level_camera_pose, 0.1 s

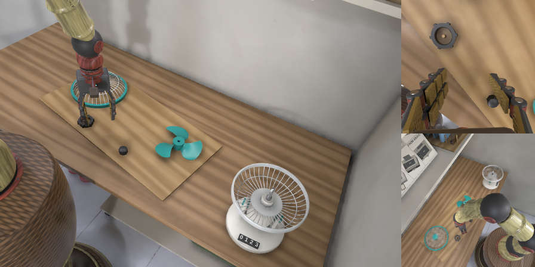R -249 765 767, 1 100 -2, 95 0 31, 72. Camera 866, 9 72 69, 99 -12 0
R438691442501600498595500531072

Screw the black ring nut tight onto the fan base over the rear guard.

R428695450500600500589500546072
